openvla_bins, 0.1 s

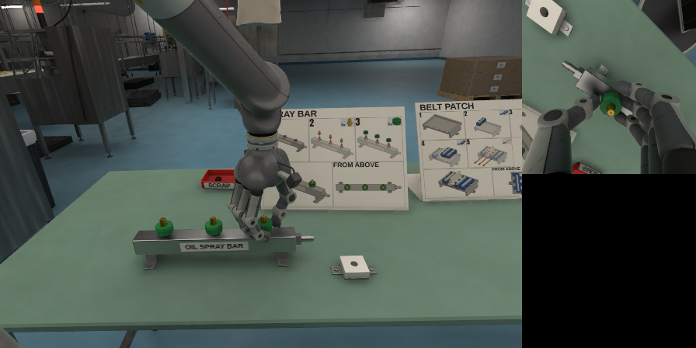R 10 106 630, 4 90 42, -84 26 -48, 36, tips 0 -28 176, 30 20 176, 0 31 179, -30 21 176. Base. Camera 458, -4 -91 -42

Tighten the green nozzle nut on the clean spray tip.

128 128 128 128 128 128 74 128 126 128 128 132 129 128 130 127 128 131 129 128 128 128
